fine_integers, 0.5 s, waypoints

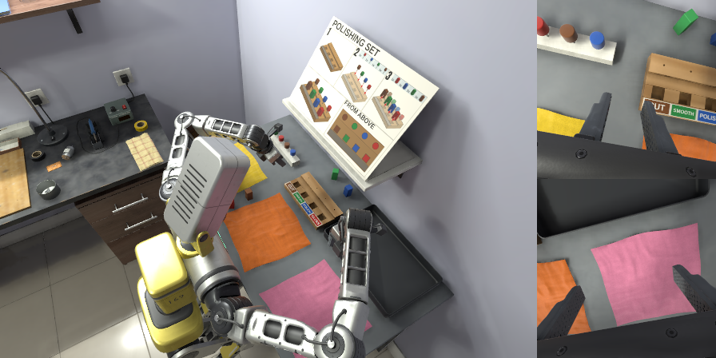R 408 -225 968, 0 0 -100, 0 -100 0, 110. L 465 255 909, 50 0 -86, 1 -100 0, 38. Base. Camera 11 -500 1881, 30 55 -78, 88 -48 -1
40805,-22472,96804,-31401,23,-7,11000,46490,25483,90943,30325,87,8192,3801,0,0,0

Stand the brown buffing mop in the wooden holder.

40755,-22449,96848,-31415,24,-17,11000,47648,27419,90490,30034,70,9421,3801,-26,0,0
